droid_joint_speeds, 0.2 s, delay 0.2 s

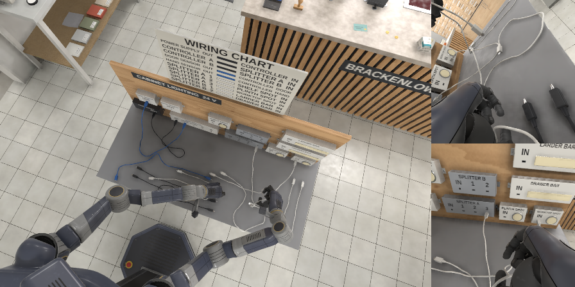R joints 40 50 11 64 36 -94 -16, 556 -465 168, 12 52 -85, 98 -22 0, 10, tips 18 29 106, 18 64 108, 7 43 74, -10 40 66, -21 39 60. L joints -24 61 -68 41 48 -42 -11, 520 -250 17, 23 7 -97, -30 95 0, 9, tips 18 -30 107, 18 -63 108, 6 -44 69, -10 -40 61, -21 -40 54. Torso joints 670. Base. Camera 341 -312 1402, 30 10 -95, 33 -95 0

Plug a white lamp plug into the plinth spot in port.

[0.00, 0.00, 0.00, 0.00, 0.00, 0.00, 0.00, 0.90, 0.000, 0.000, 0.000, 0.000, 0.000, 0.000, 0.000, 0.000, 0.000, 0.000, 0.000, 0.000, 0.000, 0.000, 0.000, 0.00, 0.00, 0.00, 0.00, 0.00, 0.00, 0.00, 0.70, 0.000, 0.000, 0.000, 0.000, 0.000, 0.000, 0.000, 0.000, 0.000, 0.000, 0.000, 0.000, -0.002, -0.001, 0.006, 0.000, 0.000, 0.000, 0.00]
